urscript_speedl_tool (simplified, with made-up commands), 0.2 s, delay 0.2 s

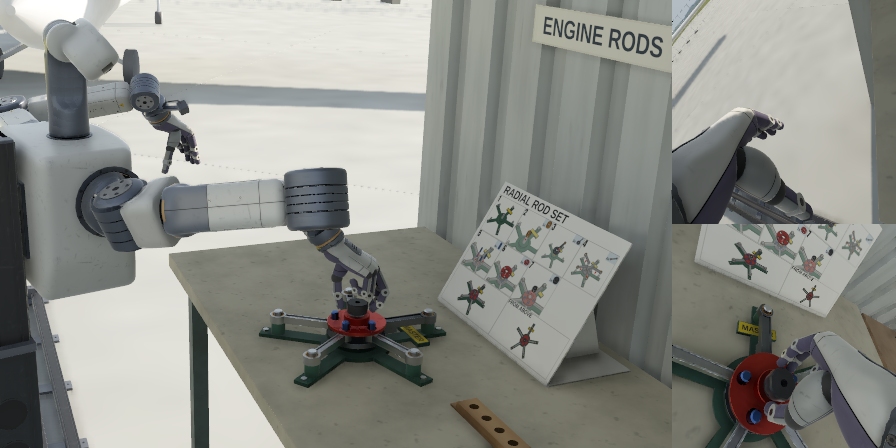R 64 704 1614, -1 100 0, 100 1 -6, 47, tips 15 16 125, 24 78 125, 6 78 125, -10 40 66, -22 39 59. L -373 595 2204, 1 100 0, -52 0 -86, 96, tips 15 12 123, 21 -106 124, 4 -106 125, -13 -107 122, -28 -104 102. Base. Camera 796, 1 32 95, 100 -3 0

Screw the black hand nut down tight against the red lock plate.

right: speedl(in_tool([-0.002, 0.004, 0.000, -0.01, -0.01, -0.50]), a=5)
right: rq_move(169)
right: set_thumb([-0.005, 0.015, 0.000])
right: set_index([0.000, -0.003, 0.000])
right: set_middle([0.000, -0.023, -0.001])
right: set_ring([0.000, 0.000, 0.000])
right: set_little([0.000, 0.000, 0.000])
left: speedl(in_tool([0.000, 0.000, 0.000, 0.00, 0.00, 0.00]), a=5)
left: rq_move(0)
left: set_thumb([0.000, 0.000, 0.000])
left: set_index([0.000, 0.000, 0.000])
left: set_middle([0.000, 0.000, 0.000])
left: set_ring([0.000, 0.000, 0.000])
left: set_little([0.000, 0.000, 0.000])
set_base([0.000, 0.000, 0.00])
